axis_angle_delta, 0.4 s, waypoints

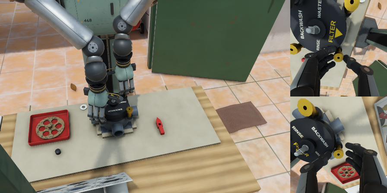R 552 -63 157, -1 -1 -100, 89 -45 -1, 37, tips 0 -28 145, 23 26 147, 0 27 147, -23 26 147. L 433 56 159, -1 1 -100, -99 -12 1, 22, tips 0 20 145, 23 -16 146, 0 -20 147, -23 -15 146. Base. Camera 1189 -75 930, -65 20 -73, 25 97 4

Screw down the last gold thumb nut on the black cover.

right position: -0.1 0.0 -0.1; gripper: 2.4; thumb: 0.0 0.7 0.0; index: 0.0 -0.8 0.0; middle: 0.0 -0.7 0.0; ring: 0.0 -0.9 0.0
left position: 0.0 0.1 0.0; rotation: 0.39 -0.23 0.89 0.1; gripper: 2.4; thumb: 0.0 0.1 0.0; index: 0.0 -0.2 0.0; middle: 0.0 -0.1 0.0; ring: 0.0 -0.2 0.0
